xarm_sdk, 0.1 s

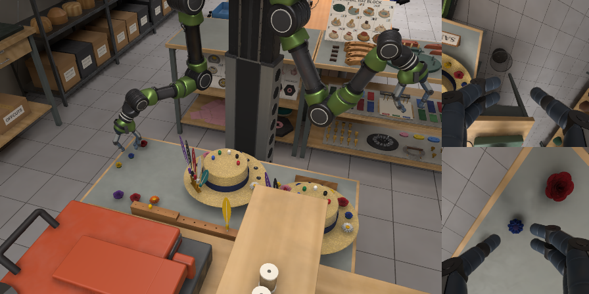R 426 -334 62, 0 0 -100, -82 58 0, 39, tips 0 -29 145, 12 28 146, -12 28 147. L 85 691 411, 1 26 -97, -40 89 23, 40, tips 0 29 146, 12 -28 146, -12 -28 146. Base. Camera 1324 677 1086, -67 -40 -62, -51 86 -1
right.set_servo_cartesian([426.0, -334.4, 62.0, 179.8, 0.0, -125.2])
right.set_gripper_position(266)
right.move_thumb(0.0, -28.8, 145.5)
right.move_index(11.5, 27.8, 146.3)
right.move_middle(-11.5, 27.5, 147.0)
left.set_servo_cartesian([84.9, 691.3, 410.7, 166.4, 6.4, -157.1])
left.set_gripper_position(267)
left.move_thumb(0.0, 28.9, 145.6)
left.move_index(11.5, -27.7, 146.4)
left.move_middle(-11.5, -27.9, 146.4)
base.move(0.0, 0.0, 0.0)

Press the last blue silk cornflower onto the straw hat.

right.set_servo_cartesian([426.7, -333.6, 39.9, 179.8, 0.0, -125.2])
right.set_gripper_position(263)
right.move_thumb(0.0, -28.1, 145.4)
right.move_index(11.5, 27.6, 146.3)
right.move_middle(-11.5, 26.9, 146.9)
left.set_servo_cartesian([84.9, 691.4, 410.7, 166.5, 6.4, -157.1])
left.set_gripper_position(266)
left.move_thumb(0.0, 28.7, 145.8)
left.move_index(11.5, -28.0, 146.4)
left.move_middle(-11.5, -28.2, 146.5)
base.move(0.1, 0.0, 0.0)
